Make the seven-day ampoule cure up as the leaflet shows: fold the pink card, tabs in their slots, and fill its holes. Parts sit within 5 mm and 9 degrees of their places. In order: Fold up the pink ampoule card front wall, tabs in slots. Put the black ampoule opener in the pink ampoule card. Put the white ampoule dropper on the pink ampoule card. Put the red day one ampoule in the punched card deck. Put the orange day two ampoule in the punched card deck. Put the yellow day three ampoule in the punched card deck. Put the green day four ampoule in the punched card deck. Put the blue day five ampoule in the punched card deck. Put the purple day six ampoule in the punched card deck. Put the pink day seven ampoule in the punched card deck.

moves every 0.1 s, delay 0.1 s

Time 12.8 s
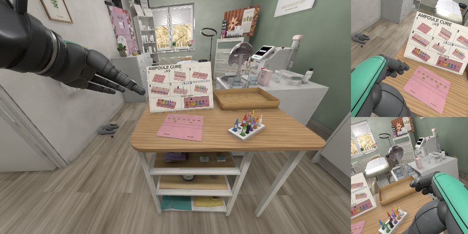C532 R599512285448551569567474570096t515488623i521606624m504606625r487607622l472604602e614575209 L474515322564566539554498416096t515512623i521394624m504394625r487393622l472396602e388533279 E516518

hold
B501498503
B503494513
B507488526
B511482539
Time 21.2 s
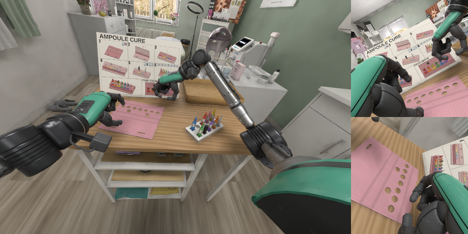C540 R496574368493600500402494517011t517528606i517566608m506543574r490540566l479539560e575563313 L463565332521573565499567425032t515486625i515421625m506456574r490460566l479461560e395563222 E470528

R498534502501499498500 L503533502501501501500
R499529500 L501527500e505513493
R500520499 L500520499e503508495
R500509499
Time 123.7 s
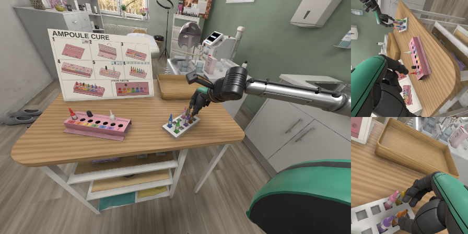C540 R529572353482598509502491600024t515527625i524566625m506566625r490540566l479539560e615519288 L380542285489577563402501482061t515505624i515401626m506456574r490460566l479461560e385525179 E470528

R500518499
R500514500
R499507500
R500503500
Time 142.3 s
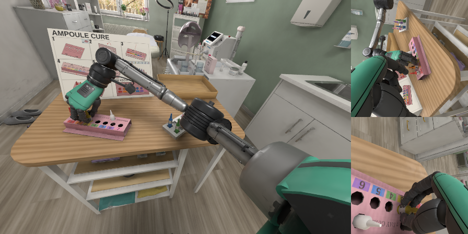C540 R431578337469593520457505410011t514533625i524559626m506558625r490543556l478542551e525550317 L380542285489577563402501482061t515505624i515401626m506456574r490460566l479461560e386525179 E470528

Rt500499500i500503500m500503500
Rt500497500i500503500m500503500
Rt500494500i500506500m500506500r500498503l500499503
Rt501495500r500497504
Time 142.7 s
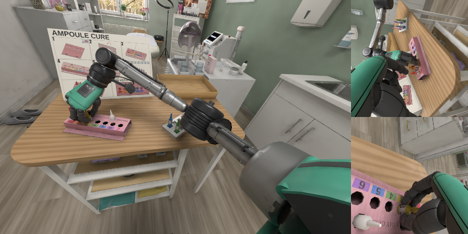C540 R431578337469593520457505410016t514531625i524562626m506562625r490543556l478542551e525550317 L380542285489577563402501482061t515505624i515401626m506456574r490460566l479461560e386525179 E470528

Rt501497500r500498506l501498506
hold
Rl500500503
Rr500500502l500500502
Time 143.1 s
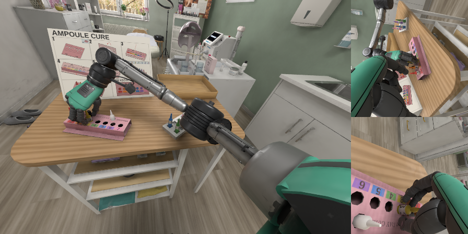C540 R431578337469593520457505410024t515527625i524567626m506566625r490540563l479539557e525550317 L380542285489577563402501482061t515505624i515401626m506456574r490460566l479461560e386525179 E470528

R500495500r500500502l500500502
R501486500r500500502
R506475499r500500502
R514467499500501500500
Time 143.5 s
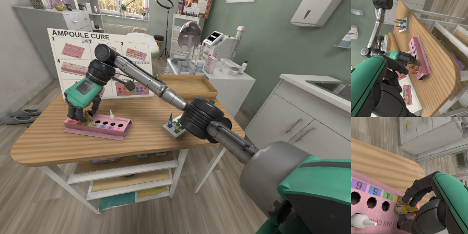C540 R432573337469593519457505410025t515527625i524567626m506566625r490540565l478539559e526548317 L380542285489577563402501482061t515505624i515401626m506456574r490460566l479461560e386525178 E470528

R527469499501503500500t500501500
R541480499501504500500
R551492499501505500500e551511509
R554498499502505500500e555511506
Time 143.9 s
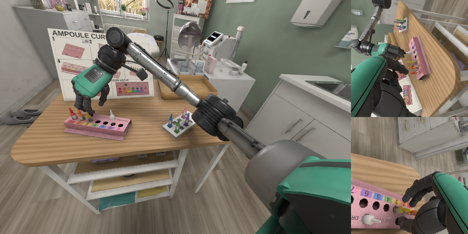C540 R446564337470593523452506412024t515528625i524567626m506566625r490540566l478539559e540549321 L380542285489577563402501482061t515505624i515401626m506456574r490460566l479461560e386525179 E470528

R554500498502504500500
R554501498501504500500
R554500498501505500500
R554501498501505500500
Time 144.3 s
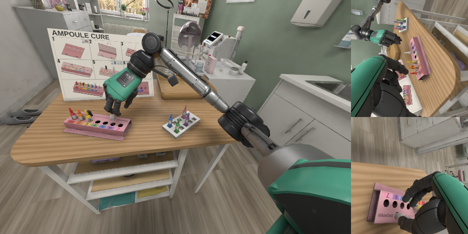C540 R468564336471592528446508416024t515528625i524567626m506566625r490540566l478539559e562553320 L380542285489577563402501482061t515505624i515401626m506456574r490460566l479461560e386525178 E470528

R554501498501505500500
R554501499501505500500
R554500499502505500500e555491479
R554500499502504500500e555484475
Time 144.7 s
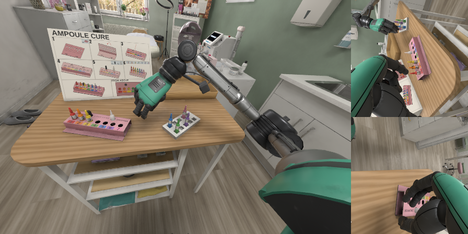C540 R490564336472591532440510420024t515528625i524567626m506566625r490540566l478539559e584552314 L380542285489577563402501482061t515505624i515401626m506456574r490460566l479461560e386525178 E470528

R553500499501504500500e553478472
R551501499501504500500
R541504499501504499500
R527508499
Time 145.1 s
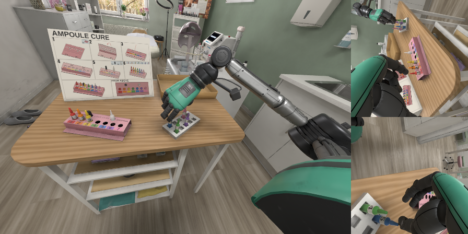C540 R510565336474590536436511424024t515528625i524567626m506566625r490540566l478539559e605542301 L380542285489577563402501482061t515505624i515401626m506456574r490460566l479461560e385525179 E470528

R513509499500501500500
R505505500
hold
hold
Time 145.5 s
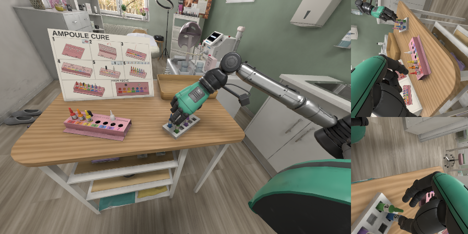C540 R514567336474590536435511425024t515528625i524567626m506566625r490540566l478539559e609537298 L380542285489577563402501482061t515505624i515401626m506456574r490460566l479461560e386525179 E470528

R500500500
R501504501
R502510503
R502516503
R501520502
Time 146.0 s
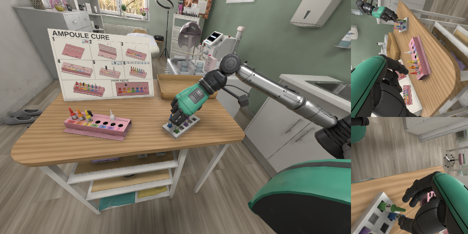C540 R514570337474590536435511425024t515528625i524567626m506566625r490540566l478539559e609537297 L380542285489577563402501482061t515505624i515401626m506456574r490460566l479461560e385525179 E470528

R500520500
R500517499
R500511499
hold
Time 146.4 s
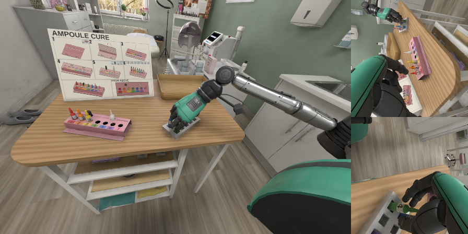C540 R514578337474590536435511425024t515528625i524567626m506566625r490540566l478539559e610537296 L380542285489577563402501482061t515505624i515401626m506456574r490460566l479461560e385525179 E470528

hold
hold
Rt500506500i500493500m500495500
hold
Rt500506500i500493500m500495500
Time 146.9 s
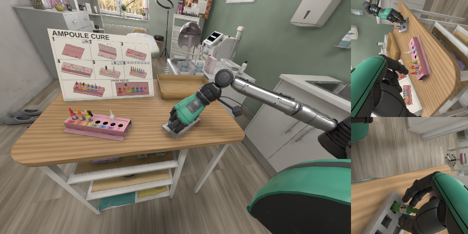C540 R514578337474590536435511425018t515530625i524563626m506564625r490540566l478539559e610537296 L380542285489577563402501482061t515505624i515401626m506456574r490460566l479461560e385525179 E470528

Rt500506500i500493500m500495500
Rt500506500i500493500m500495500
Rt500503499i499497499m500499499
Rt501508497i498497498m500498498r500500499
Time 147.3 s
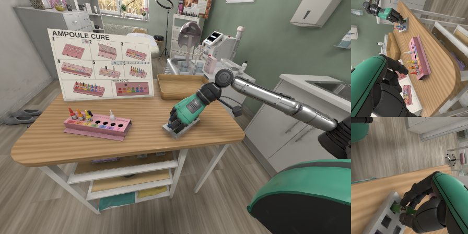C540 R514578337474590536435511425010t515534626i525557627m506560626r490540566l478539559e610537296 L380542285489577563402501482061t515505624i515401626m506456574r490460566l479461560e385525179 E470528

Rt501512495i498495497m500496497r500500497l501500497
R500496500t501513496m500495498
R500489500i499493498m500494498r500500497
R499481500t501511497r500500497l501500498
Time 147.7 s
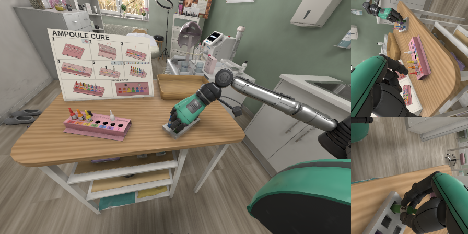C540 R514577337474590536435511425008t515536624i524558626m506560625r490540563l479539557e610537297 L380542285489577563402501482061t515505624i515401626m506456574r490460566l479461560e385525179 E470528

R496475500l500500498
R485474500500498500500r500500497l500500498
R469478501499495499500t501511496l500500498
R456485501498493499500r500501497l500501498e450533537
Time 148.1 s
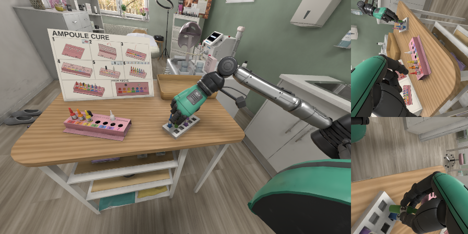C540 R510568337473590535436511424008t515535624i524557626m506560625r490540560l479540554e602545304 L379542285489577563402501482061t515505624i515401626m506456574r490460566l479461560e385525179 E470528

R449493501499493499500
R448497500499493500500
R448499499499492500500r500501498l500501498
R448499500499492500500
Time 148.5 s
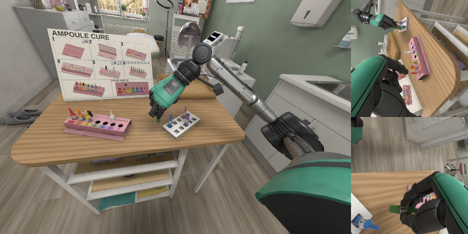C540 R490565337471591530445510417008t515536624i524557626m506560625r490541558l478541552e580553316 L380542285489577563402501482061t515505624i515401626m506456574r490460566l479461560e386525179 E470528

R448499500499492500500
R448499500499493500500r499502499
R448499500499493500500
R448499501499492500500
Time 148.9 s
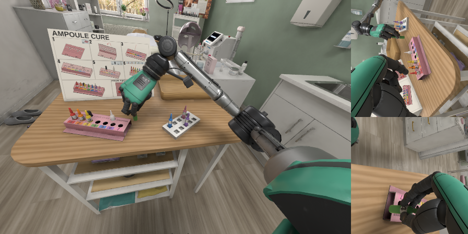C540 R468565337469592525455509411008t515536624i524557626m506560625r490543556l478541551e557553321 L380542285489577563402501482061t515505624i515401626m506456574r490460566l479461560e386525179 E470528

R448499501499492500500
R449500500499492500500
R451500500499493500500
R461504501500495501500
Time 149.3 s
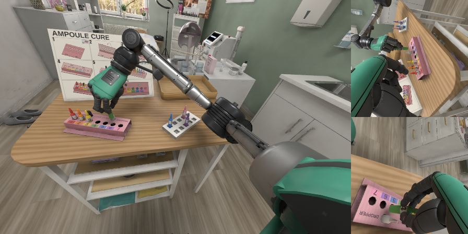C540 R447565336468593519465507406008t515536624i524557626m506560625r490543556l478541551e534548320 L380542285489577563402501482061t515505624i515401626m506456574r490460566l479461560e386525179 E470528

R477511501500497501500
R492513501
hold
hold
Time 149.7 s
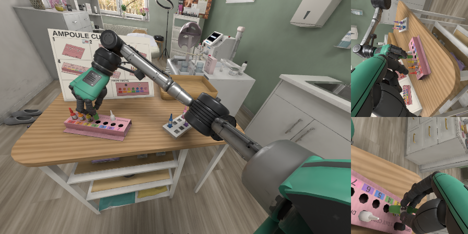C540 R438569336467593517469507405008t515536624i524557626m506560625r490543556l478541551e529547318 L380542285489577563402501482061t515505624i515401626m506456574r490460566l479461560e386525179 E470528

R500499500
hold
R500501500
R500504500
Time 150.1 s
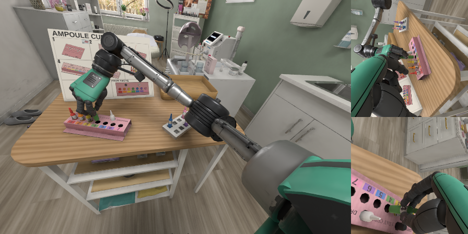C540 R438569336466593518469507405008t515536624i524557626m506560625r490543556l478541551e529548318 L380542285489577563402501482061t515505624i515401626m506456574r490460566l479461560e386525179 E470528

R500507499
R500507499
R500507499
R500506500e503500501
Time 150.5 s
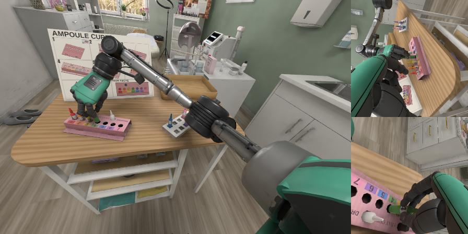C540 R438571336467593518469507405008t515536624i524557626m506560625r490543556l478541551e529549318 L380542285489577563402501482061t515505624i515401626m506456574r490460566l479461560e386525179 E470528

R500507500500500501500
R501508501
R501512500499500502500
R501512501499500502500
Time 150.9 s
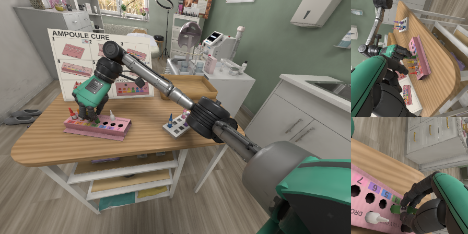C540 R438575336466592518469507405008t515536624i524557626m506560625r490543556l478541551e531551318 L380542285489577563402501482061t515505624i515401626m506456574r490460566l479461560e385525179 E470528

R502510501499500502500t501510497m499493497
R501506500499500501500
R501503500499500501500
hold
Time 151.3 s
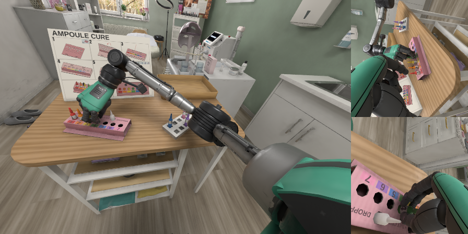C540 R438579336464592516469504405008t515535624i524557626m505560625r490543556l478541551e532553318 L380542285489577563402501482061t515505624i515401626m506456574r490460566l479461560e385525179 E470528

R500500500
hold
hold
Rt501505499i499497499m500497499
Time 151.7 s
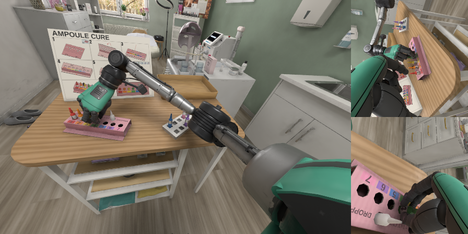C540 R438579337463592516469504405008t515535624i524557626m505560625r490543556l478541551e532553318 L380542285489577563402501482061t515505624i515401626m506456574r490460566l479461560e385525179 E470528

Rt500501500i500501500m500499500
Rt500499500m500501500
Rt500499500i500502500m500502500
Rt500498500i500503500m500503500
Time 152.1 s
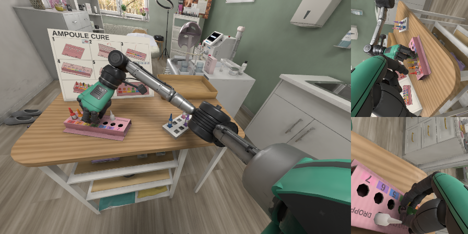C540 R438579337463592516469504405011t515533625i524558626m505561626r490543556l478541551e532553318 L380542285489577563402501482061t515505624i515401626m506456574r490460566l479461560e385525179 E470528

Rt500498500i500504500m500503500
Rt500494500i500510500m500506500r500498504l500499503
Rt500495500i500510500m501503500
Ri500509500r500498507l501498506
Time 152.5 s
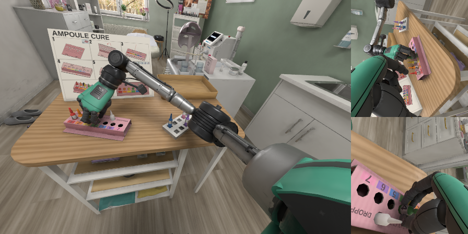C540 R438579337463592516469504405020t515529625i524564625m505566626r490542558l478541552e532553318 L380542285489577563402501482061t515505624i515401626m506456574r490460566l479461560e385525179 E470528

Rl501499504
R500495500r500500504l500500502
R501487500i500501500r500500502l500500502
R505476500500501500500i500498500r500500502
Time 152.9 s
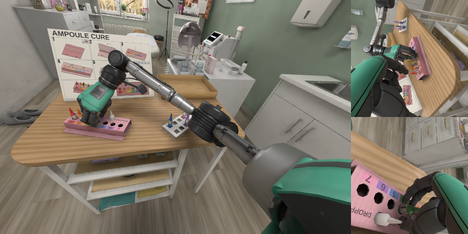C540 R438578337463592516469504405026t515527625i524570625m506566626r490541564l478540557e532552318 L380542285489577563402501482061t515505624i515401626m506456574r490460566l479461560e386525178 E470528

R512467500500503500500i500496500r500500502l501499502
R524468502500506499500l501500501
R538478503500510498500l501500501
R547489504500513498500
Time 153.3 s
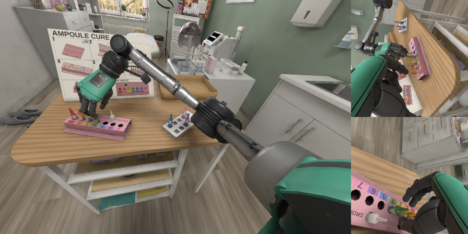C540 R445566337465592518463504407024t515527625i524567625m506566626r490541566l479539559e540550321 L380542285489577563402501482061t515505624i515401626m506456574r490460566l479461560e386525179 E470528

R551496505500514498500e552507503
R551500505500514498500e553505499
R551500504499513498500e552503496
R551500504499513498500
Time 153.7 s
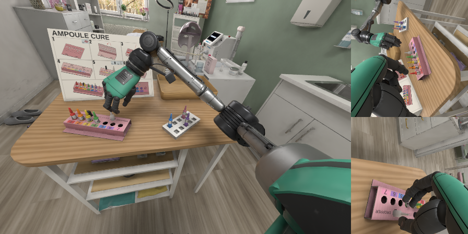C540 R466565339471593525446506416024t515527625i524566625m506566626r490541566l479539559e561553321 L379542285489577563402501482061t515505624i515401626m506456574r490460566l479461560e385525178 E470528

R551500505499514497500
R550500505499514497500
R550500504500514498500
R550500504500513498500
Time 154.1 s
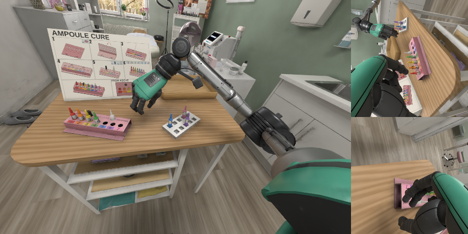C540 R487564341480594529431507428024t515527625i524566625m506566626r490541566l479539559e581552315 L380542285489577563402501482061t515505624i515401626m506456574r490460566l479461560e385525178 E470528

R548500504500513498500
R539503504499510498500
R525508502499507498500
R512509501
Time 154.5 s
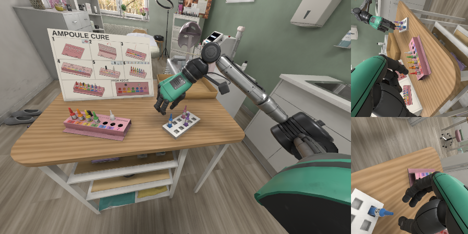C540 R505565343487594532420509441024t515527625i524566625m506566626r490541566l479539559e596547308 L379542285489577563402501482061t515505624i515401626m506456574r490460566l479461560e385525179 E470528

hold
hold
R500500500
hold
